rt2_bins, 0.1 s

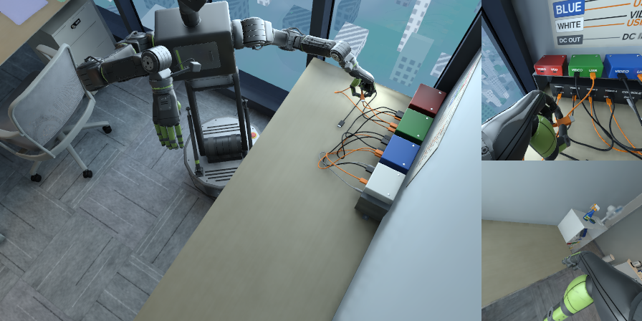R 501 -49 526, 0 0 -100, 100 0 0, 96, tips 15 -12 123, 21 106 124, 4 106 125, -13 107 122, -28 104 102. L 221 652 144, 49 -7 -87, -14 -99 0, 4, tips 17 -33 107, 18 -59 109, 6 -45 62, -10 -42 56, -22 -42 51. Base. Camera 1136 160 1526, -45 -3 -89, 10 99 -8

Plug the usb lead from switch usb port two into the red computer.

0 128 128 128 128 128 128 0 128 128 128 128 128 128 128 128 128 128 128 128 128 128 128 127 137 130 128 129 151 255 128 128 128 128 128 128 128 128 128 128 128 128 128 128 128 128 128 128
